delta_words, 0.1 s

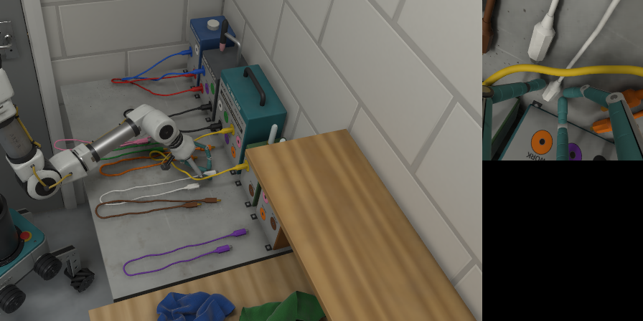R 60 1359 1132, 53 83 18, -32 0 95, 22, tips 0 -36 199, 6 4 199, -8 5 200. Base. Camera 1372, 10 75 65, 99 -13 0

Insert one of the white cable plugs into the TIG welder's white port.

R right 1 near 1 close 5t500504500i496497500m505497499 B500500500
